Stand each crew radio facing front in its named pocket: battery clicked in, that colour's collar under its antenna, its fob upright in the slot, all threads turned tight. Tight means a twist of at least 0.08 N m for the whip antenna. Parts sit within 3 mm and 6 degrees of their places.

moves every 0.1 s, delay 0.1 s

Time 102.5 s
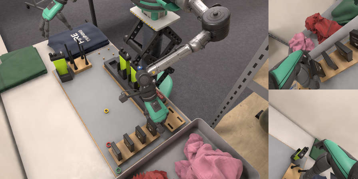C552 R409626426500600500419500442096t515488623i521606624m504606625r487607622l472604602e417593525 L518676333500600501442499581031t515485611i516423609m507456572r490460564l479461558e572596394

Lt503470490i505526489m500500497r500500497l501499497
L500499500m500500497
L500493500m500500497r500500497l500500498
L500485500m500500497r500499497l500500498
L500480500500504500500
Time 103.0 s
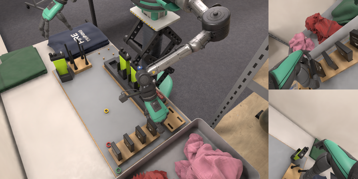C552 R409626426500600500419500442096t515488623i521606624m504606625r487607622l472604602e417593525 L518674333500600501442499581031t515484610i518422609m507456567r490460560l479460554e573596394

L500479501499510500500m500500497r500499498l500499498
L499483502499523501500
L498487504500534501500
L497489507500540500500m500499498r500499499l500499499
L496489509500543500500
